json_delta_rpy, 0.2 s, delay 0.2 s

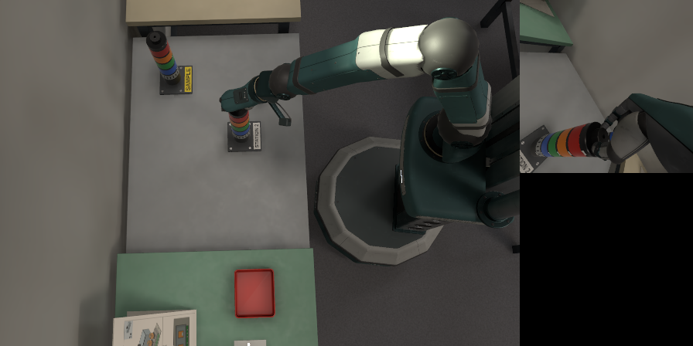R 594 -37 290, 7 -25 -97, 97 26 0, 13, tips 14 25 124, 17 63 125, 6 44 72. Base. Camera 482 402 1478, 3 -22 -98, -99 -11 0

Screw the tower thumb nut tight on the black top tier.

{"arm": {"position": {"x": 0.0, "y": -1.1, "z": 0.0}, "rotation": {"roll": 6.3, "pitch": 0.7, "yaw": -9.2}, "grip": 0.00, "thumb": {"thumb_x": 1.3, "thumb_y": 0.4, "thumb_z": -0.1}, "middle": {"middle_x": 0.0, "middle_y": 0.1, "middle_z": -1.7}}, "base": {"forward": -0.1, "left": 0.0, "turn_left": 0.0}}
